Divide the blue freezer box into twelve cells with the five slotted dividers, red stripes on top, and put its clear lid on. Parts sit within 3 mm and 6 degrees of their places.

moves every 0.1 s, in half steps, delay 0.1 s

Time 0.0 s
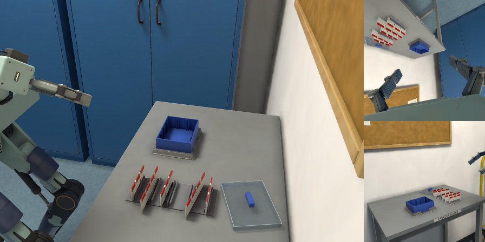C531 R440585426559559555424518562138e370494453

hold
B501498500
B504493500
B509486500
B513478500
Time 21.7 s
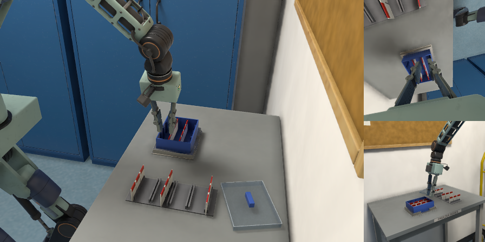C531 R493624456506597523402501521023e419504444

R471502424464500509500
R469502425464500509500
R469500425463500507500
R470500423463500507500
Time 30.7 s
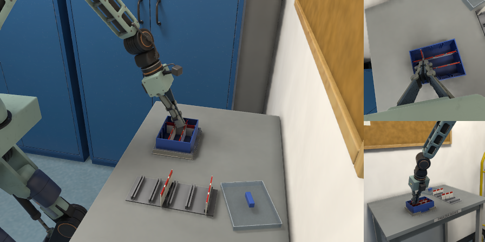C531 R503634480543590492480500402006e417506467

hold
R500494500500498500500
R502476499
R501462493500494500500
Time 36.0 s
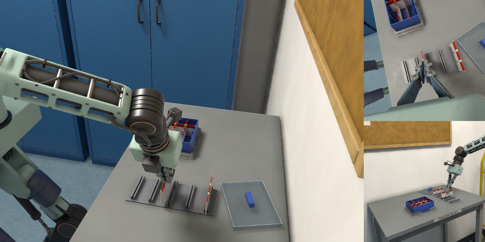C531 R497629410513589544597499474001e405538372

R501450530502524499500
R503474542502530499500
R505490550502534499500
R505496554502536499500
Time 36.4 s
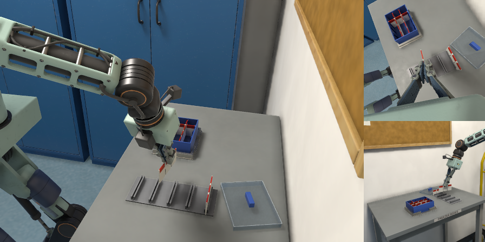C531 R498619416520589541591499458001e401528377

R504498555503538496500
R504498555503536496500
R505496554501536497500
R506498552501536497500
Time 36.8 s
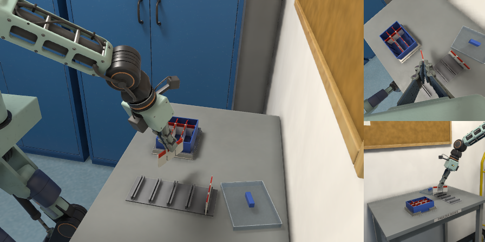C531 R499618429533588535575498434001e399517386

R504498555502536499500
R503498554502536499500
R505498554501536497500
R504498553501536497500
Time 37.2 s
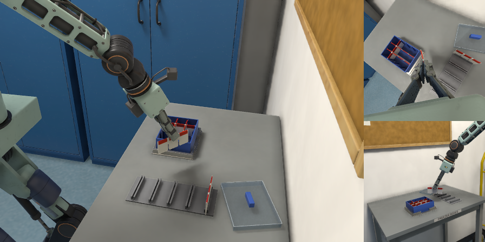C531 R500618441542587526554498416001e401505404

R503496554502536499500
R503496551502536499500e504474601
R504496548501534497500e503482595
R503498546501530497500e502488589
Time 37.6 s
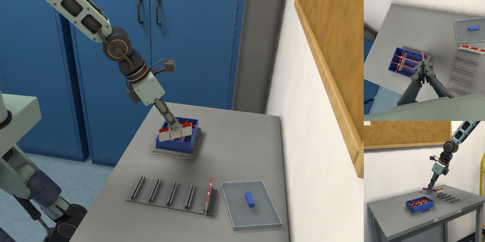C531 R500618452549586514530499405001e403498426

R502496545500530500500e501492582
R503496546502530499500e501498575
R503498546501530497500e501502566
R503504546501534497500
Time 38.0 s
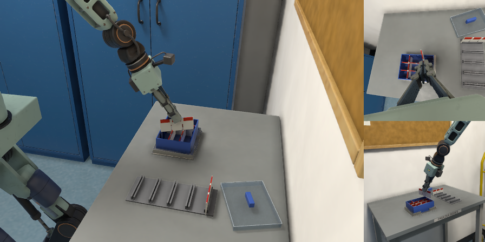C531 R501617461551586505510499401001e404496444

R502508545502534499500
R502512536502526499500
R502516520501518497500
R500512509
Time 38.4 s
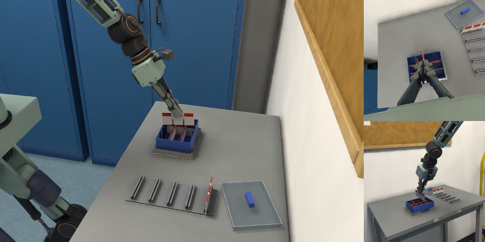C531 R501619471552585492485500401001e405498456

R500504504500502500500
hold
hold
hold
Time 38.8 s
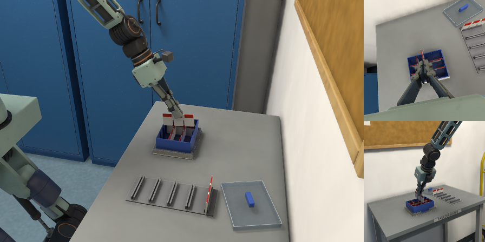C531 R501620472552585490481500402001e406499459

R499504498
R499506498500502500500
R499508498
R500510500
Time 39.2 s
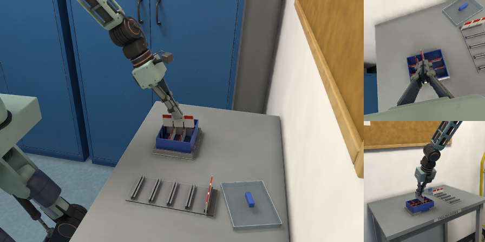C531 R501621472552585490480500402001e407499460

R498508501
R496506500501500502500
R499506498501500506500
R503510498501500511500
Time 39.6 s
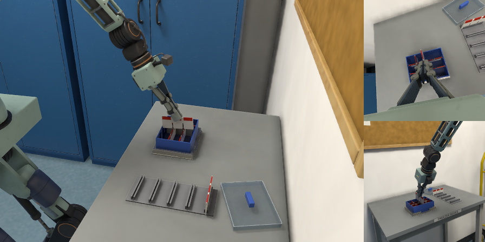C531 R501623472552585490480501402001e407499460

R504512500501500511500
R504510500502500508500
R503508501503498505500
R502510499
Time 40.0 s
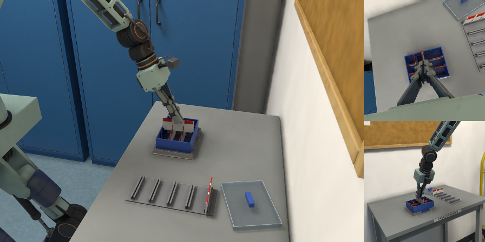C531 R502625472545589491480500402001e411501457

R502510499
R500510500
R500510500
R500510500
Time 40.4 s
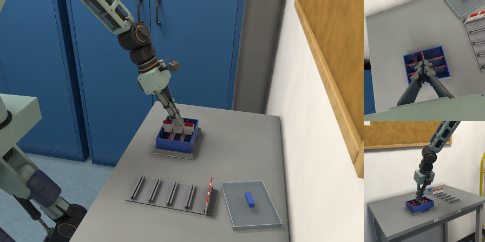C531 R502627472545589492481501402001e413502456

R500510500
R500510500
R500510500
R500510500
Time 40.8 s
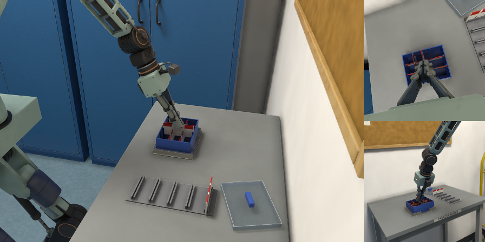C531 R502630472545589492481501402001e414503458

R500510500
R500510500
R500510500
R500510500
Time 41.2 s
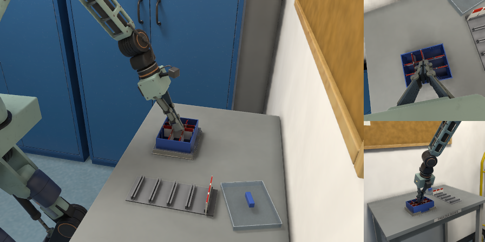C531 R502632472545589492481501402001e415504459

R500510500
R500510500
hold
hold
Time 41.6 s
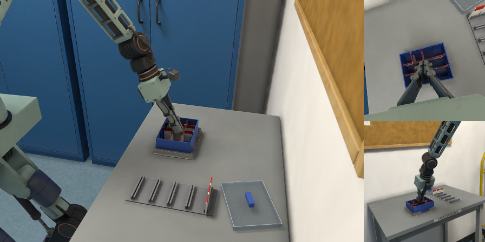C531 R502634472545589492481501402001e416504460

R502502499500500500517
hold
hold
hold
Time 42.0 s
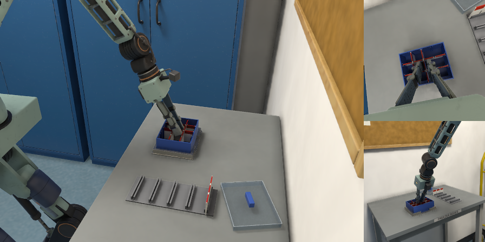C531 R502634472545589492481501402023e417505460

hold
R500486500500502500500
R500466500500504500500
R503456489500512500500
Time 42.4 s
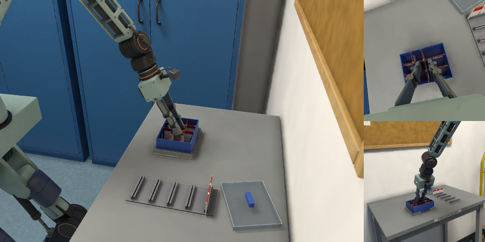C531 R502632472545589491480501402023e416504460

R508456477500520500500
R512470464500528500500
R516486452500534500500
R520498445498536501500
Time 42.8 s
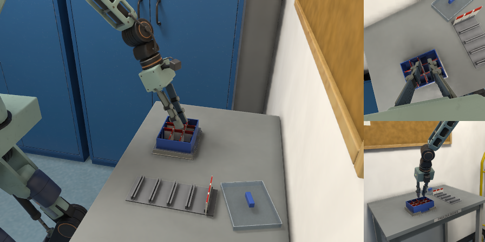C531 R504624466543589484463501407023e413502457

R521500444498538501500
R519500444499538498500
R517500445499536498500
R517500445500536500500
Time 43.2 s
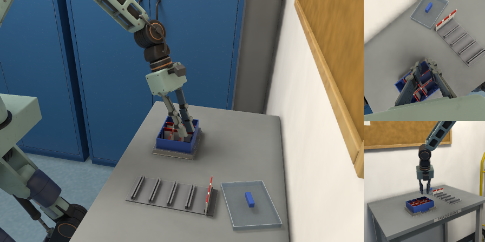C531 R509624453536589472439500421023e417504458

R520500445500536500500
R519500444499538498500
R519500444499538498500
R519500444500536500500
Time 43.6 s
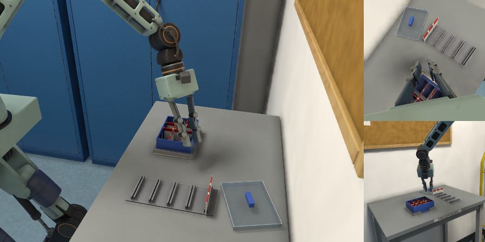C531 R513624441527589463419501442023e423509458

R519500444500536500500
R517500445499536498500
R518500446499536498500
R518500446500536500500
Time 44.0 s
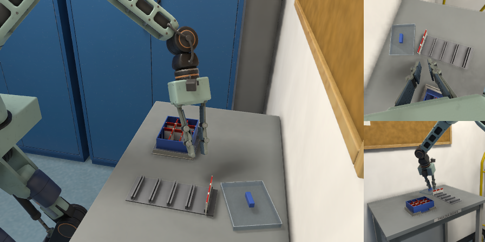C531 R517624429516589458406501466023e430514456

R520500445500536500500
R520500445498536501500
R520500445497538499500
R516504447499536498500
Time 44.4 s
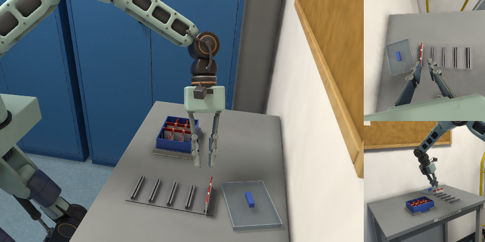C531 R521624417502589455400500494023e439523453

R515510453499534498500
R512518464500528500500
R507524480500518500500
R504518491499510498500
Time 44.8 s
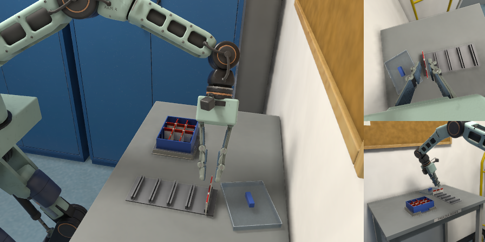C531 R524627408492589455402500518023e447534449

R501508497
hold
hold
R500512500
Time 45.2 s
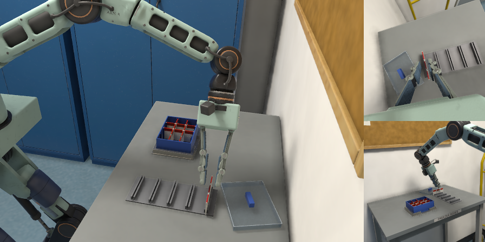C531 R524629407491589455402501521023e448537448

R499524498
R499530498
R499526498
R500514500
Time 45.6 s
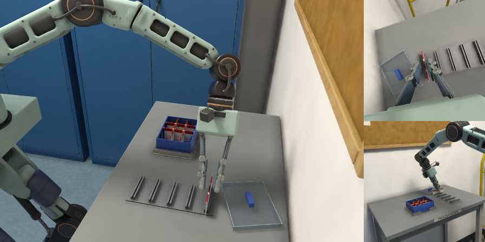C531 R524634407491589455402500521023e449538448

R500504500
hold
hold
R500500500500500500477
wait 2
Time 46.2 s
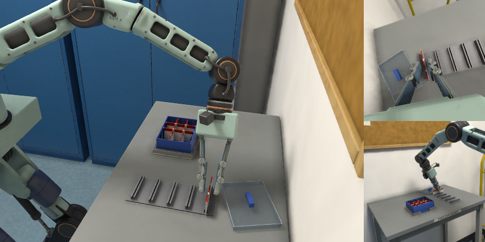C531 R524635407491589455402501521023e450539448

hold
hold
hold
hold
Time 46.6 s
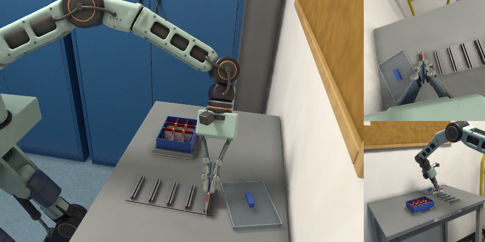C531 R524635407491589455402501521001e450539448

hold
R500496500
R500478500
R500456500500498500500
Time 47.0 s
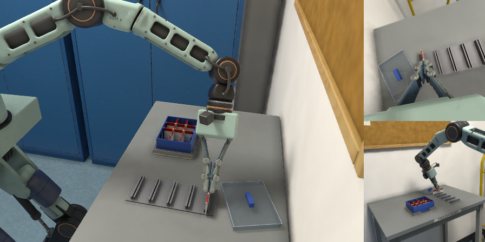C531 R524635407491589455402501521001e449539448

R498436505500492500500
R493434513498484501500
R488452527498474501500
R482476542497466499500
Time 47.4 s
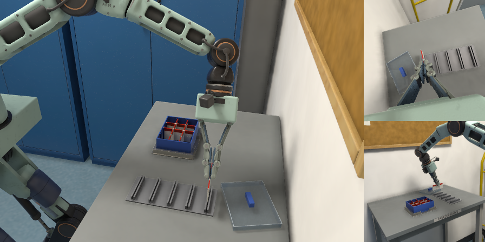C531 R523623408494589454401501514001e445531449

R480490546497462499500
R479496548497462499500
R480498550500464500500
R478498551500462500500
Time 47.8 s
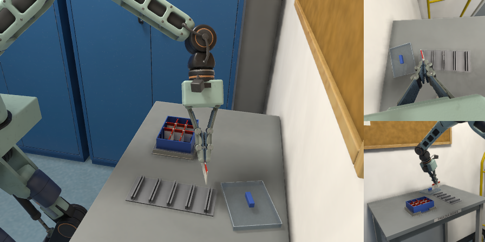C531 R519619418508588453401502487001e435519455

R479496548497462499500
R479498548497464499500e458464503
R479498548500464500500
R479498548500464500500
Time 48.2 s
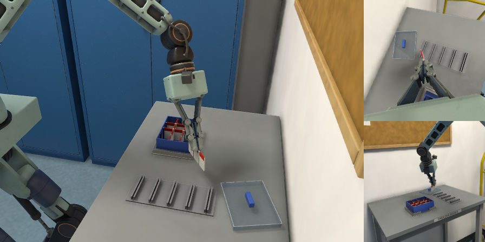C531 R515619429522587455409502459001e425510457

R478498551499464498500
R478498551497462499500
R479498548498462501500
R479498548498462501500
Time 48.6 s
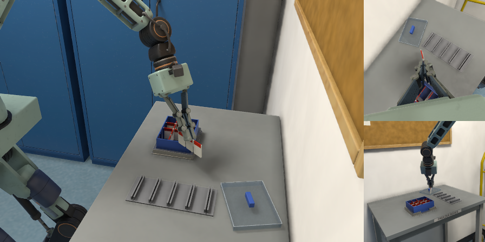C531 R510618440535586463424502435001e416504458

R479498548499464498500
R478498551499464498500
R478498551497462499500
R479498548497462499500
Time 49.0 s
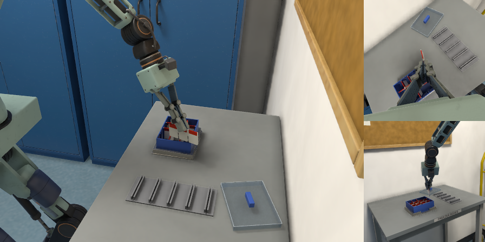C531 R505618451545585473446502416001e409500458

R480502546500464500500
R482508542500466500500
R487514530499474498500
R493518520500482500500
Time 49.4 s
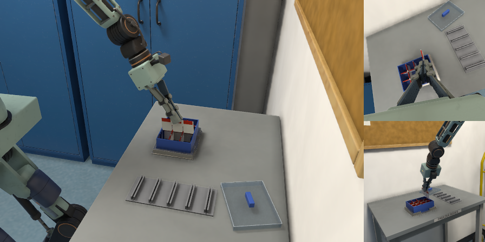C531 R500618461552584485472501404001e403497457

R496512509500490500500
hold
hold
hold
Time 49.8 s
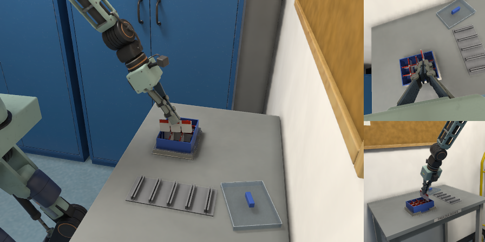C531 R499620464553584490481501402001e403497458

hold
R502502499
R503502498498500501500
R503504498
R502506499
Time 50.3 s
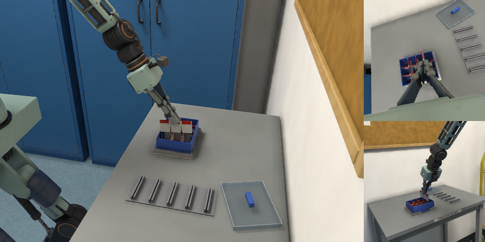C531 R500621464553584490480500402001e404497458

R501506502
R498508501
R496508500
R496506500
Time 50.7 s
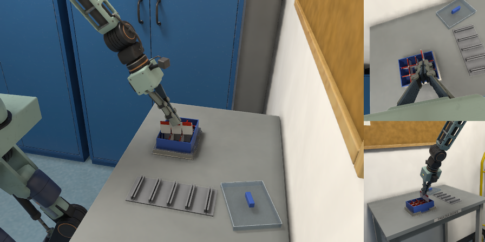C531 R500622464553584489480500402001e405498459

R500506500500500504500
R503510498501500511500
R506512499504500511500
R504510500503500510500
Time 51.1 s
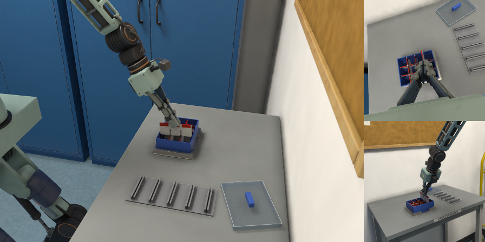C531 R500624464550586489480499402001e407499457

R503508501501500506500
R503510501
R502510499
R500510500
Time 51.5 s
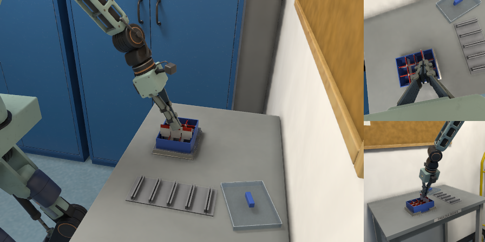C531 R500626464546589491480500402001e410500454

R500510500
R500510500
R500510500
R500510500
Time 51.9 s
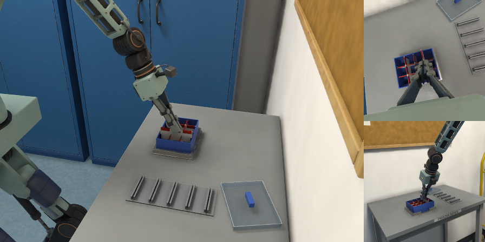C531 R501628463546588491480500402001e412501455

R500510500
R500510500
R500510500
R500508500
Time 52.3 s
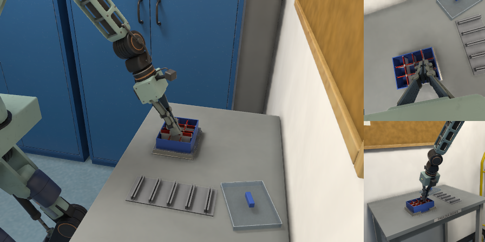C531 R501630463546589491480500402001e413502456

R500508500
R500510500
R500512500
R500510500
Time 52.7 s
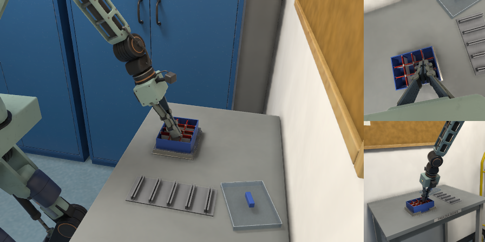C531 R501633463546588491480500402001e414503458

R500506500
hold
hold
R500500500
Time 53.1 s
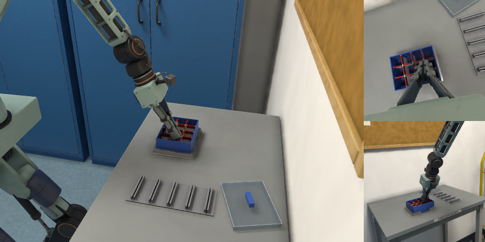C531 R500634464546589491480500402001e415503459

hold
hold
hold
R500500500500500500526
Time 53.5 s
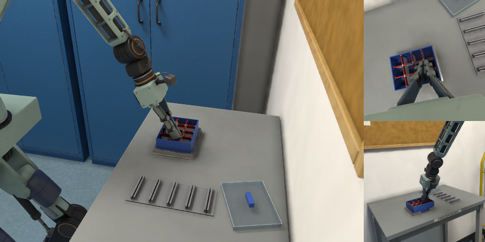C531 R500634464546589491480500402001e415503459

hold
hold
hold
hold
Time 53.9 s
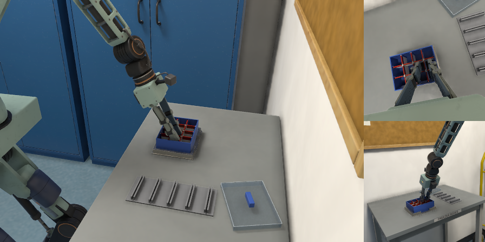C531 R500634464546589491480500402030e415503459

hold
R502498499
R502482499
R505464493500498500500
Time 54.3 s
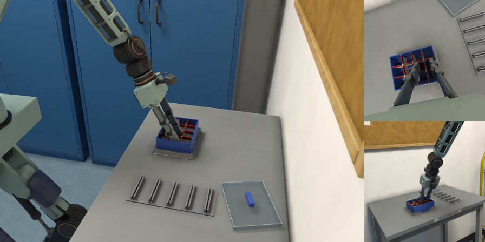C531 R500634464546589491480500402032e415503459

R517456477500496500500
R535460455500494500500
R550476435502490499500
R561490420501488497500
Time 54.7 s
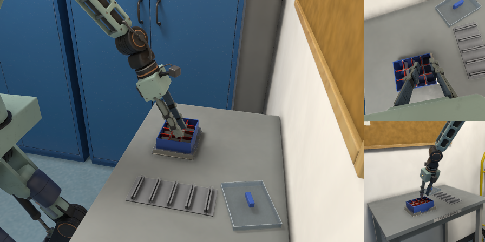C531 R504625458546588492483500402032e412500450

R566500413501488497500
R566502414501486497500
R567500412500486496500
R567500412500488496500
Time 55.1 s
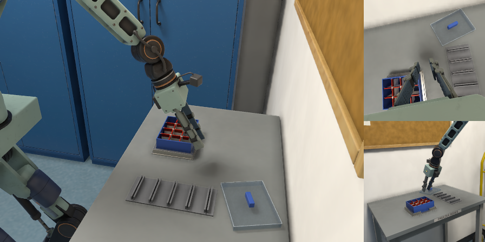C531 R519624440548588497492501400032e419505433

R566500413500488496500
R566500413501486497500
R566500413499486498500
R566502413500488496500
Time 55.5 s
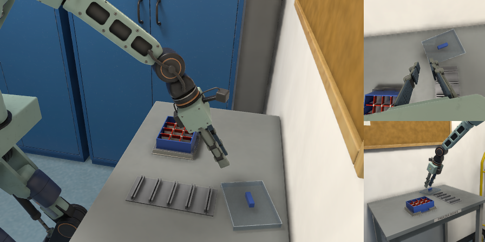C531 R532624424550587501500501400032e425516413

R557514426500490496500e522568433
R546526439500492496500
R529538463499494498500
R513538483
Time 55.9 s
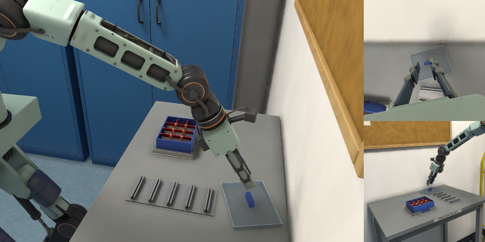C531 R546626404551586506509501400032e430530399

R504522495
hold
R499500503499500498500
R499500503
